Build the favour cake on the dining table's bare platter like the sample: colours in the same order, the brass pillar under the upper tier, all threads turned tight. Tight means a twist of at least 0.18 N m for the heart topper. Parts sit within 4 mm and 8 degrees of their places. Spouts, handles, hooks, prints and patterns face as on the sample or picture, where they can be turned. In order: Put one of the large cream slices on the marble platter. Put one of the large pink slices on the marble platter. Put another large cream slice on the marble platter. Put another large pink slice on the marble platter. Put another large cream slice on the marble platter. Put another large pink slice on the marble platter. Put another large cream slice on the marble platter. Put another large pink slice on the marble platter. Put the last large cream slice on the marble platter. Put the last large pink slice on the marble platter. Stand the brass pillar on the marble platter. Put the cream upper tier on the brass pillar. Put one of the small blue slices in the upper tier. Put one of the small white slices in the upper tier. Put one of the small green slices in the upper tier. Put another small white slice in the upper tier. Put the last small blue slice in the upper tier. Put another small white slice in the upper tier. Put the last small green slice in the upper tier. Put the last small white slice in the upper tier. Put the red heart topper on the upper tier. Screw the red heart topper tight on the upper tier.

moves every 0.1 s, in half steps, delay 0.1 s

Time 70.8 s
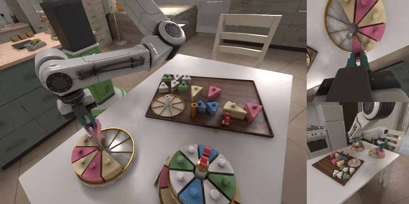C541 R432595332500600500416500446016e505540373

R500538500
R500530500
R502518501
R499508502500502500510
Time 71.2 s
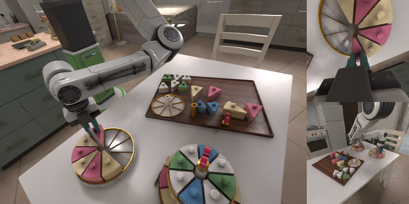C541 R432602332500600500416500446016e504543375

R500502500
R500500500500500500500
R500500500
hold
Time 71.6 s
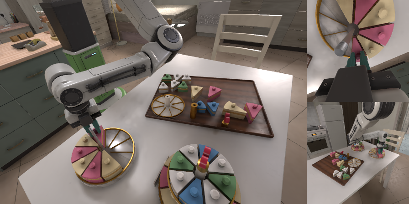C541 R433603332500600500415500447024e504543375

hold
hold
hold
R500488500
R502474501e506486492
